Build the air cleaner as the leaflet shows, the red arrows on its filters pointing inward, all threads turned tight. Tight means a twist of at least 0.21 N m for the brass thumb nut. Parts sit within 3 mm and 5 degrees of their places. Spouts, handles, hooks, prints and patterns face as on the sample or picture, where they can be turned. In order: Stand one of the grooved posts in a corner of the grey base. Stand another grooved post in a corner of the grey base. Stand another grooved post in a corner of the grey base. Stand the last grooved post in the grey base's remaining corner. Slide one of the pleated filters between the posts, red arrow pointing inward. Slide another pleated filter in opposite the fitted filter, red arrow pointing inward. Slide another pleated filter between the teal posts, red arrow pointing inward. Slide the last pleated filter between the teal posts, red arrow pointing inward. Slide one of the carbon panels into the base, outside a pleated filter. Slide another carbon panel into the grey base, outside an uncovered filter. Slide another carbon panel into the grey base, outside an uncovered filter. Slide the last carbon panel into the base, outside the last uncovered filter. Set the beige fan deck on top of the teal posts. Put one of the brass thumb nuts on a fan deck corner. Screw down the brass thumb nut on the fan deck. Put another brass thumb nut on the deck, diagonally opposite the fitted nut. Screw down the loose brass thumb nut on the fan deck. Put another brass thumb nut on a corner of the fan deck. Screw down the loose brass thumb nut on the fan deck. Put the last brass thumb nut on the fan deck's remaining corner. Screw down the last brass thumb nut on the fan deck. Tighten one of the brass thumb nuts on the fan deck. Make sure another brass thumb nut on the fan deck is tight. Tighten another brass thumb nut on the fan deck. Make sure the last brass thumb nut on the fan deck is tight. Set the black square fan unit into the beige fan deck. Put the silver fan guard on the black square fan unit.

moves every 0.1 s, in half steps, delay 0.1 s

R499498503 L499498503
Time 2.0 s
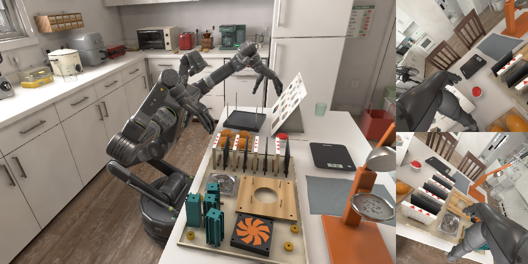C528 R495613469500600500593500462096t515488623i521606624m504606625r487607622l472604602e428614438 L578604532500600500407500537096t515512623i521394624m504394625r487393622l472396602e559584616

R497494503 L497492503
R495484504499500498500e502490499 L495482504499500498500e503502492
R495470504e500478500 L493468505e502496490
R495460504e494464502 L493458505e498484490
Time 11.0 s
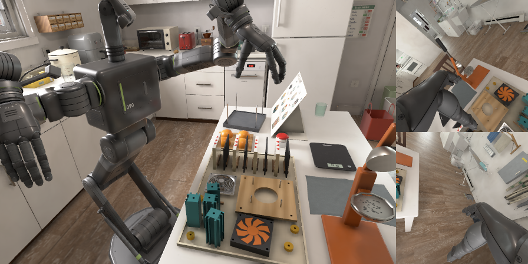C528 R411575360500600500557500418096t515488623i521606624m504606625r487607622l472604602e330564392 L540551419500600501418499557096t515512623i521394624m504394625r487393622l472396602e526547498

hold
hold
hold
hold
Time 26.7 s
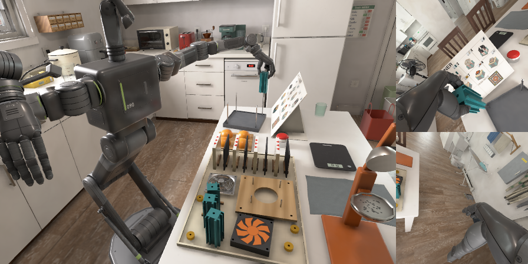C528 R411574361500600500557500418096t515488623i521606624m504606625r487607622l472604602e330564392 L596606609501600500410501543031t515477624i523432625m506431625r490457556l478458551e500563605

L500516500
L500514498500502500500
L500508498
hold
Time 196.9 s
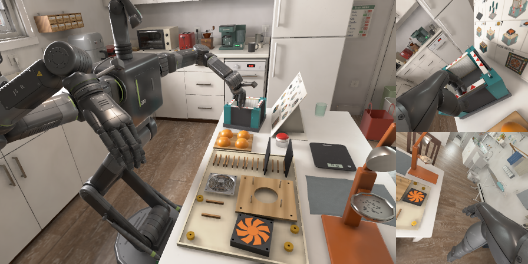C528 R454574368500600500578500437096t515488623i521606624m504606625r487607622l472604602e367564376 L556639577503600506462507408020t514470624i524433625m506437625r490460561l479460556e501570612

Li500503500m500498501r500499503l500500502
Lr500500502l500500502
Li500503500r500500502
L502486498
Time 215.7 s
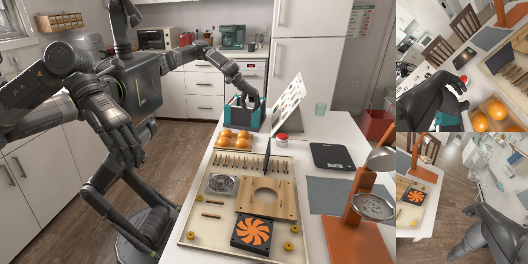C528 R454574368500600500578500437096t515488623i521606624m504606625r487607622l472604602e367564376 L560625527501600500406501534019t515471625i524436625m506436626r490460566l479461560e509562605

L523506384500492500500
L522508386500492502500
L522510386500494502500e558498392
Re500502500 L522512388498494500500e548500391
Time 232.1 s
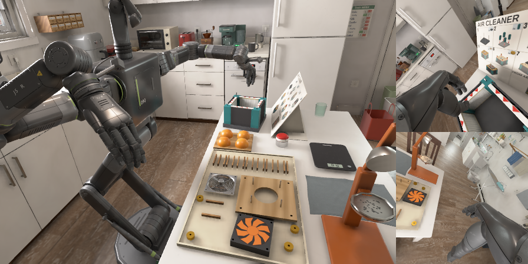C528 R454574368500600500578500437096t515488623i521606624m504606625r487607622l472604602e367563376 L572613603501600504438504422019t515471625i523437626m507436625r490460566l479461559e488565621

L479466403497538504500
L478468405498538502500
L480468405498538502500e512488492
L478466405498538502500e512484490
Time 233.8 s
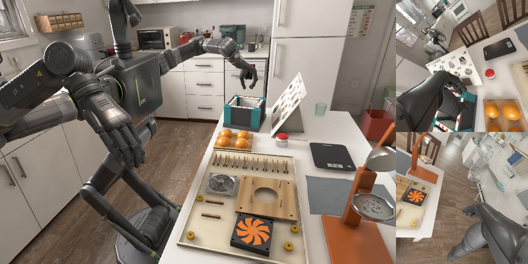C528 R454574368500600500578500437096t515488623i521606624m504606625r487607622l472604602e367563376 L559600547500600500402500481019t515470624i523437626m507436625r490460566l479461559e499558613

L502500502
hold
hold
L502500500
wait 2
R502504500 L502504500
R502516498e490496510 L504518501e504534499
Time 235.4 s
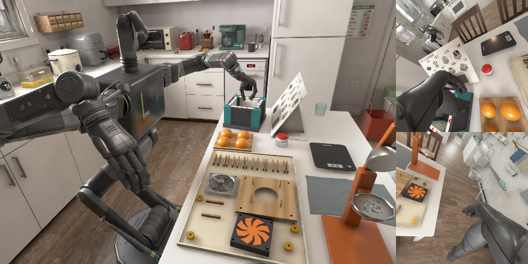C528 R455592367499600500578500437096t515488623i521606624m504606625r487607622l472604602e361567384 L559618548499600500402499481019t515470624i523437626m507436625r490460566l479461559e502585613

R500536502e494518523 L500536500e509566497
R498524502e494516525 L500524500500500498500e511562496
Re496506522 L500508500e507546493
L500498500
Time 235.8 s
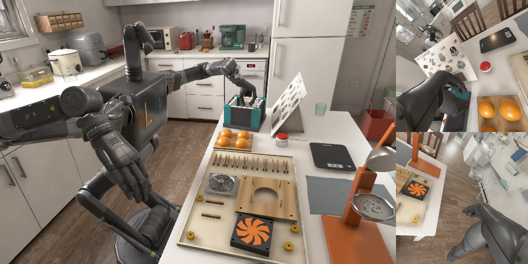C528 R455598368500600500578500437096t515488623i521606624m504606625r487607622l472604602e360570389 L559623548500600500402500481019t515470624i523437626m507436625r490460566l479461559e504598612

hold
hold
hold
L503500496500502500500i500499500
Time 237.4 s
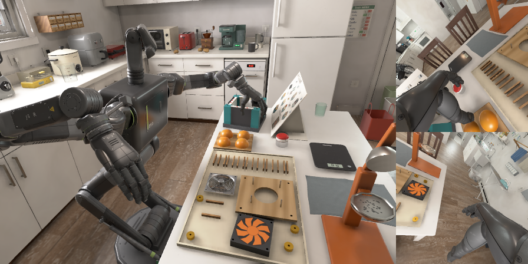C528 R455597368500600500578500437096t515488623i521606624m504606625r487607622l472604602e360569389 L560625515499600501409499542075t515499625i523408626m507408625r490460566l479461559e520605596

L503520438500542500500
L503520438498540500500
L503520438498540500500
L503520438498540500500e519512463
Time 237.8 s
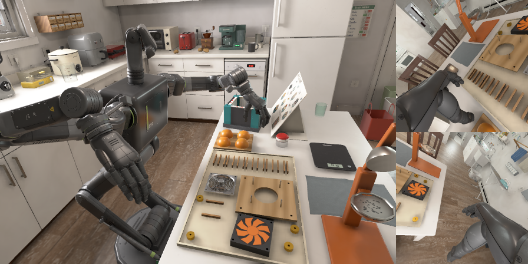C528 R455598368500600500578500437096t515488623i521606624m504606625r487607622l472604602e360569389 L560630502500600501426499567075t515499625i523408626m507408625r490460566l479461559e524609588

L503518438500542500500e521508459
L503518438500542500500
L503518438498542500500
L503518438498540500500
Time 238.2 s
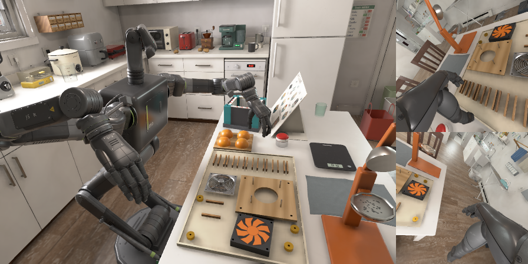C528 R455598368500600500578500437096t515488623i521606624m504606625r487607622l472604602e360569389 L561634489500600501448499586075t515499625i523408626m507408625r490460566l479461559e528611579

L500520439498540500500
L501520437500540500500
L503518438500542500500
L503518438498542500500
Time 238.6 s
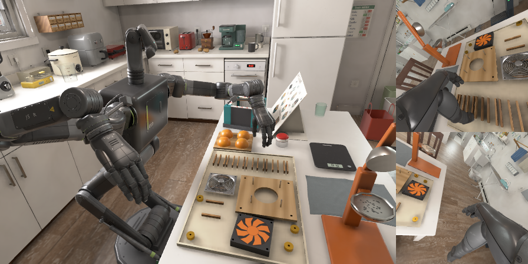C528 R455598367500600500577500437096t515488623i521606624m504606625r487607622l472604602e360569389 L561638474499600501479499598075t515499625i523408626m507408625r490460566l479461559e532613566

L502520440498540500500
L502522440498540500500
L503524438500540498500
L501528433500540498500
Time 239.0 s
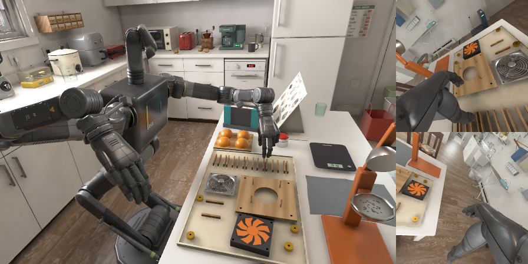C528 R455598367500600500577500437096t515488623i521606624m504606625r487607622l472604602e360569389 L561642463499600500504500600075t515499625i523408626m507408625r490460566l479461559e534614552

L500538429500534500500
L502548431498524500500
L502550454498514500500
L501544480
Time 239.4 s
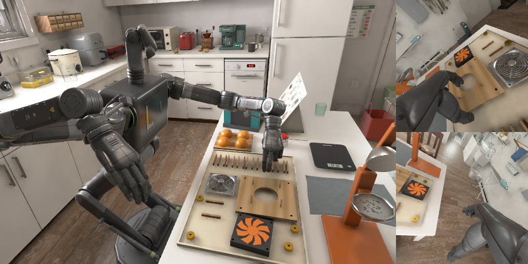C528 R455598367500600500577500437096t515488623i521606624m504606625r487607622l472604602e360569389 L562651448499600500525500597075t515499625i523408626m507408625r490460566l479461559e533616535

R499496504 L500526498
hold
hold
hold
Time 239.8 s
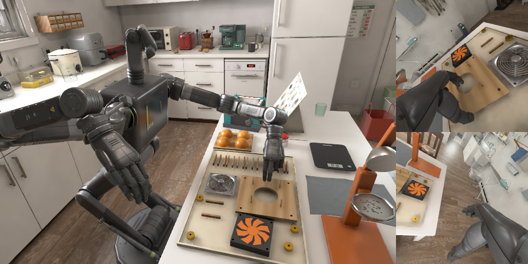C528 R455598367500600500578500437096t515488623i521606624m504606625r487607622l472604602e360569389 L562655447499600500526500596075t515499625i523408626m507408625r490460566l479461559e532618535

hold
hold
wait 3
L497496504
hold
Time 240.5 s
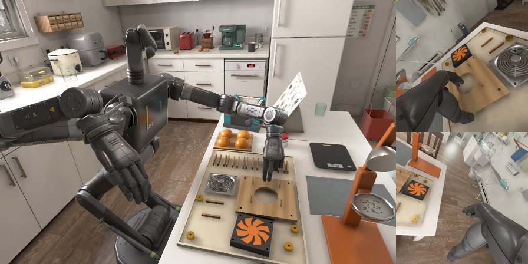C528 R455598367500600500578500437096t515488623i521606624m504606625r487607622l472604602e360569389 L562655447500600500526500597075t515499625i523408626m507408625r490460566l479461559e532618535

hold
hold
L502520502
L502540502500500498500e496512501
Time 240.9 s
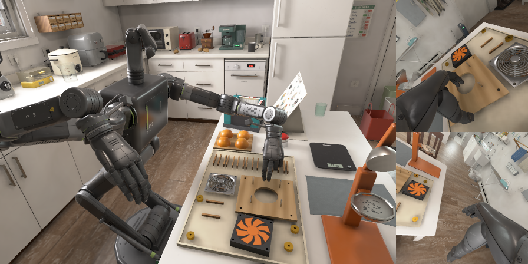C528 R455598367500600500578500437096t515488623i521606624m504606625r487607622l472604602e360569389 L561655447500600500526500597075t515499625i523408626m507408625r490460566l479461559e532618535

L502554502e494518501
L502552502e492518499
L500546502
L500534502
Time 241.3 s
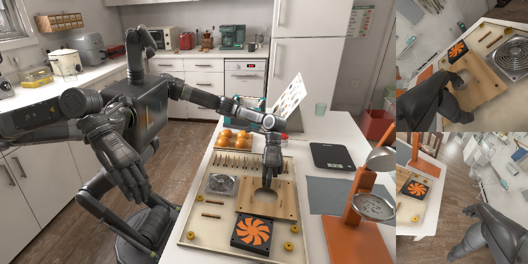C528 R455597367500600500578500437096t515488623i521606624m504606625r487607622l472604602e360569389 L562666447500600500526500597075t515499625i523408626m507408625r490460566l479461559e530622535

L500520502
hold
hold
hold
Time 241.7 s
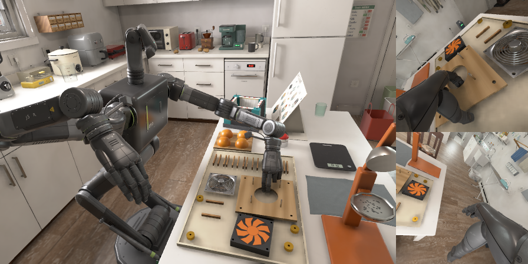C528 R455598367500600500578500437096t515488623i521606624m504606625r487607622l472604602e360569389 L562670447500600500526500596075t515499625i523408626m507408625r490460566l479461559e530623535

Lt500496500i500504500m500505500
hold
Lt500496500m500505500
Lt500496500i500504500m500505500
Lt500496500m500505500
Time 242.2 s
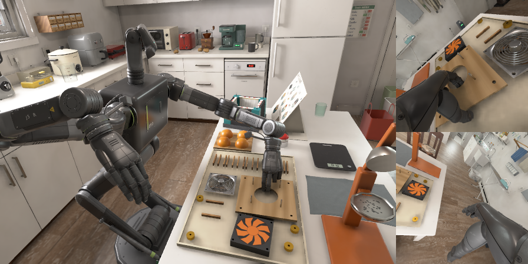C528 R455598367500600500578500437096t515488623i521606624m504606625r487607622l472604602e360569389 L562670447500600500526500597065t515494625i523413626m507414625r490460566l479461559e530623535

Lt500496500i500504500m500505500
Lt500496500i500504500m500505500
Lt500496500i500504500m499500500
Lt500501500i500504500
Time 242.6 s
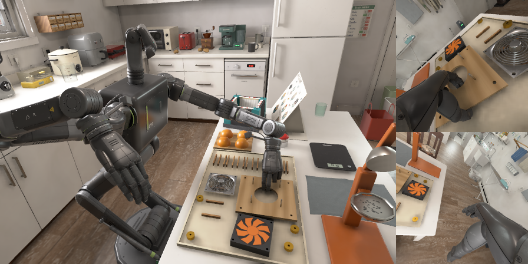C528 R455598367500600500578500437096t515488623i521606624m504606625r487607622l472604602e360569389 L562670447500600500526500596059t515491625i523418626m506417626r490460566l479461559e530623535

Li501500500
Lt501490500i500504500m500507499r500500499l500500499
Lt501478498i499510499m500512498r500500497l500500497
Lt502470495i499514498m500515497
Li499514498r500500497l501500497
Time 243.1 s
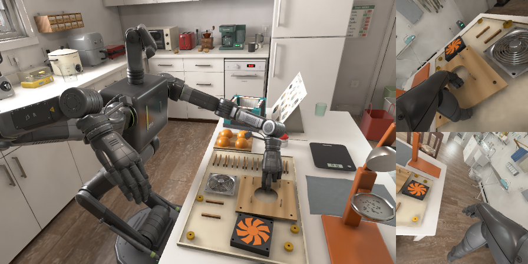C528 R455598367500600500578500437096t515488623i521606624m504606625r487607622l472604602e360569389 L562670447500600500526500597054t515489625i524419626m506419625r490460563l479461557e530623535

L500482502t502470494i499515498m500516496r500500497l501499498
L500456502l501499498
L499430518500498500500r500500497l500500498
L496418546498496500500
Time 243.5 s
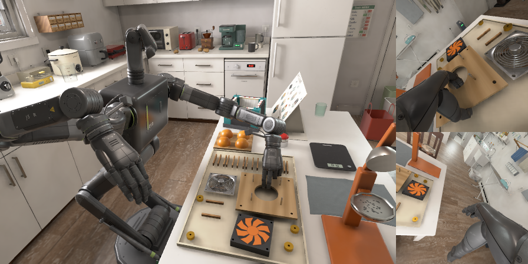C528 R455598367500600500578500437096t515488623i521606624m504606625r487607622l472604602e360569389 L562661449501600501525499597054t515488625i524419626m506419625r490460560l479460554e531620536

L493424578498490500500r500499497l500500498
L493436600498484500500
L491450612500478502500
L490460616500472502500r499499498l500499499e485490621
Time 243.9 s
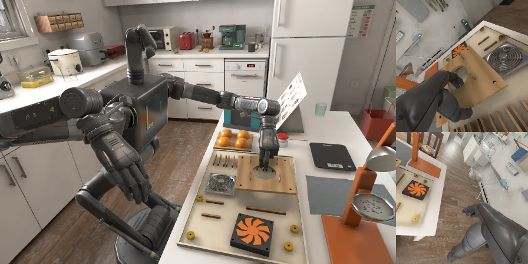C528 R455597368500600500578500437096t515488623i521606624m504606625r487607622l472604602e360569389 L560649469501600501513499599054t515488625i524419626m506419625r490459558l479460552e532618556

L490466616498468502500e477486622
L492466618498468500500
L492468616498468502500r500498499l500499499
L492468616498468502500
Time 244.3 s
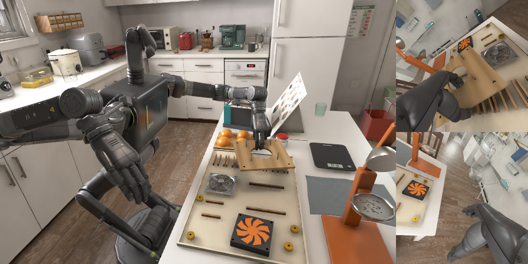C528 R455598367500600500578500437096t515488623i521606624m504606625r487607622l472604602e360569389 L559644490501600500493500600054t515488625i524419626m506419625r490458556l478459551e526615581

L494468617500468500500
L492468618500468500500
L492468616500468500500
L492468616498468500500
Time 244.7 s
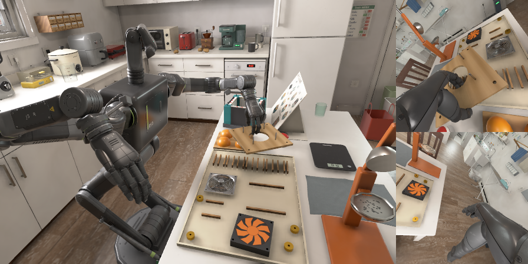C528 R455597368500600500578500437096t515488623i521606624m504606625r487607622l472604602e360569389 L557638514501600500471500596054t515488625i524419626m506419625r490457556l478458551e514610602

L492468616498468500500
L492470614498468502500
L494470615500468502500
L494472617500468500500
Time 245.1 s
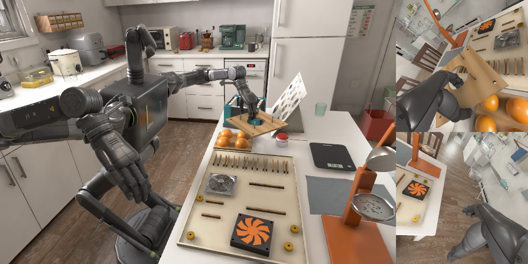C528 R455597368500600500578500437096t515488623i521606624m504606625r487607622l472604602e360569389 L555632537501600500450501586054t515488625i524419626m506419625r490457556l478458551e496598618

L492474616498468500500
L492474618498466500500e396422539
L492476616498466500500
L494476619498466500500
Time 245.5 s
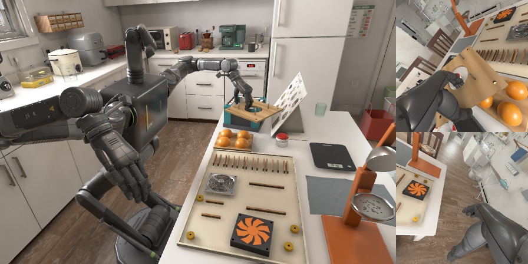C528 R454597368500600500577500437096t515488623i521606624m504606625r487607622l472604602e360569389 L553626564502600499429502570054t515488625i524419626m506419625r490457556l478458551e475583626

L494478619500468500500
L496480619500468498500
L494482617500468498500
L494486619498470500500
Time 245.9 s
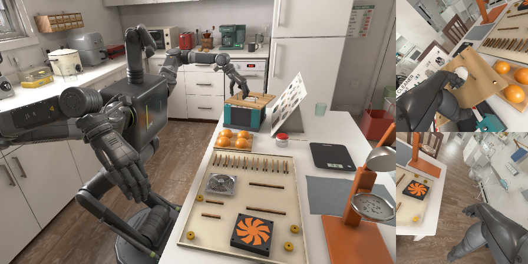C528 R454597368500600500578500437096t515488623i521606624m504606625r487607622l472604602e360569389 L551623589502600499415502552054t515488625i524419626m506419625r490457556l478458551e459574627

L495492613498476500500
L494504603500484500500
L497518575500492500500
L499530542500496500500
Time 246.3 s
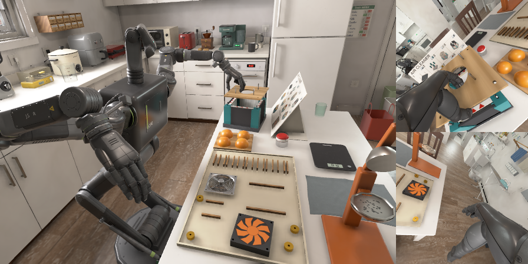C528 R454597368500600500578500437096t515488623i521606624m504606625r487607622l472604602e360569389 L550624606502600499410502544054t515488625i524419626m506419625r490457556l478458551e452572627

L502528513
L502516500
hold
hold
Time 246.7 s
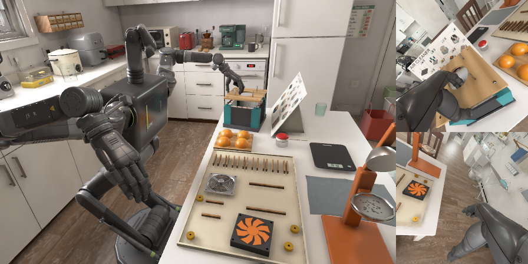C528 R455597368500600500578500437096t515488623i521606624m504606625r487607622l472604602e360569389 L550628608502600499410502543054t515488625i524419626m506419625r490457556l478458551e452573627

L501496496500500498500
hold
hold
hold
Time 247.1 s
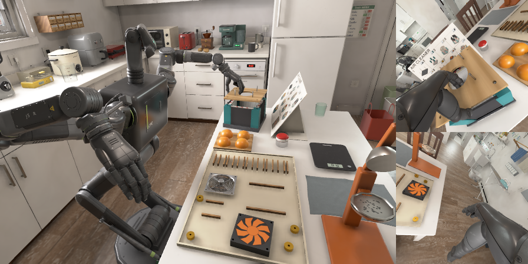C528 R454597368500600500578500437096t515488623i521606624m504606625r487607622l472604602e360569389 L550628608502600499410502543054t515488625i524419626m506419625r490457556l478458551e452573627

hold
hold
L503498494
hold
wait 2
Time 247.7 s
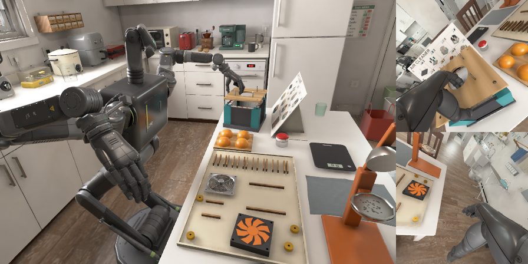C528 R454597368500600500578500437096t515488623i521606624m504606625r487607622l472604602e360569389 L550628608502600499410502543054t515488625i524419626m506419625r490457556l478458551e452573627

L503504496
L503514494502500500500
L503518494
L503514496
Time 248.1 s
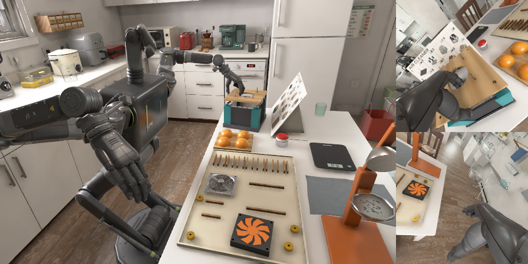C528 R454597368500600500578500437096t515488623i521606624m504606625r487607622l472604602e360569389 L550631607501600500410501543054t515488625i524419626m506419625r490457556l478458551e453573627

L502506498502500498500
hold
hold
hold
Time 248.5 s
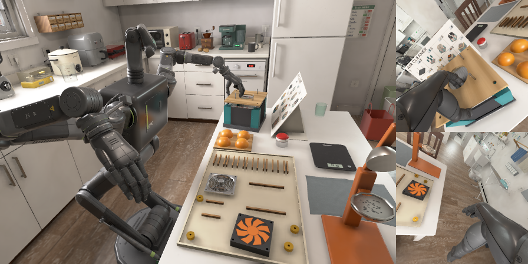C528 R454597368500600500578500437096t515488623i521606624m504606625r487607622l472604602e360569389 L551632607502600501410501543054t515488625i524419626m506419625r490457556l478458551e453573627

hold
L500498498
L500500502
L500504502
L500508500
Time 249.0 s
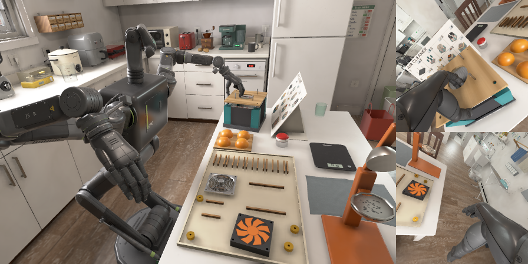C528 R454597368500600500578500437096t515488623i521606624m504606625r487607622l472604602e360569389 L550633608502600501410501543054t515488625i524419626m506419625r490457556l478458551e453573627

L500510498
L502508498
L502508498
L502508498
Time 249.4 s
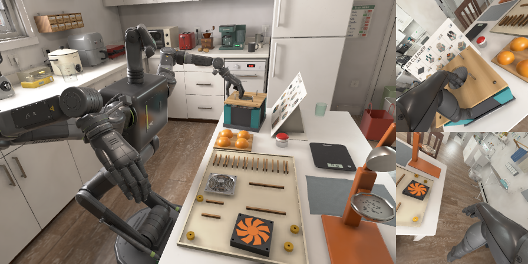C528 R454597368500600500578500437096t515488623i521606624m504606625r487607622l472604602e360569389 L550635608502600501410501543054t515488625i524419626m506419625r490457556l478458551e453573627

L500510498
L500508498
L500508498
L502508498
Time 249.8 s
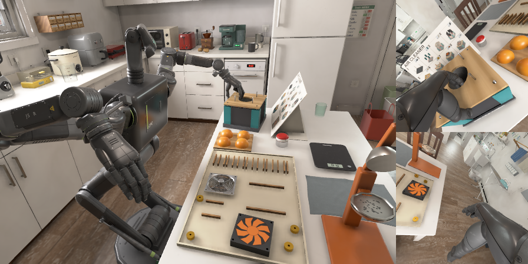C528 R454597368500600500578500437096t515488623i521606624m504606625r487607622l472604602e360569389 L550637608502600501410501543054t515488625i524419626m506419625r490457556l478458551e454574627

L502510498
L502508498
hold
L500498498
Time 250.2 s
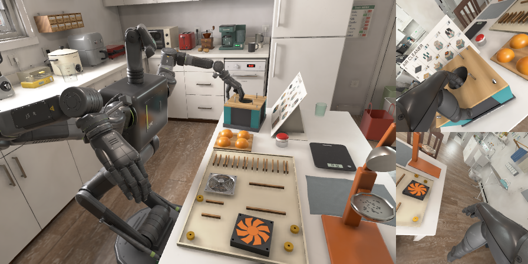C528 R454597368500600500578500437096t515488623i521606624m504606625r487607622l472604602e360569389 L550639608502600501410501543054t515488625i524419626m506419625r490457556l478458551e454574627

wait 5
Lt501479497i500510499m499512498
Lt500494500i500503500m500503500
Lt500501500i500499500m500499500
Lt500501500i500499500m500499500
Lt500501500i500498500m500498500
Lt500502500i500498500m500498500
Lt500506500i500494500m500494500r500501502l500501501
Lt500509500i500491500m500491500r500502504l500502504
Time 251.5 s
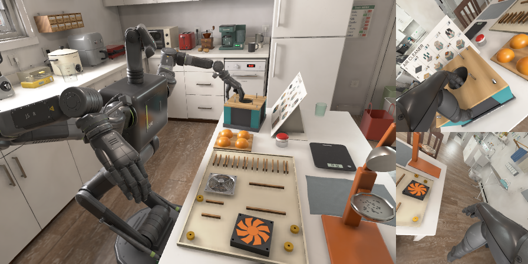C528 R454597368500600500578500437096t515488623i521606624m504606625r487607622l472604602e360569389 L550639608502600501410502543063t515493625i524415626m506415626r490457556l478458551e454574627

Lt500506500r500501503l501503504
Lr500501506l501501505
hold
Ll500500503
